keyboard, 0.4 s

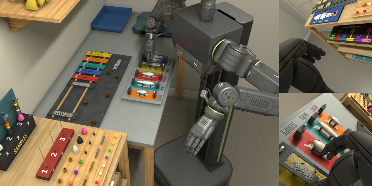R 48 1060 1468, 4 100 -3, -25 -2 -97, 49, tips 13 9 105, 20 70 106, 5 70 106, -8 34 55, -18 33 50. L 181 852 684, 0 100 0, 76 0 65, 81, tips 13 10 103, 18 -89 104, 3 -90 105, -11 -90 102, -24 -88 86. Base. Camera 1963, -1 67 74, 100 2 0

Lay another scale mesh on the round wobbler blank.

R> r10
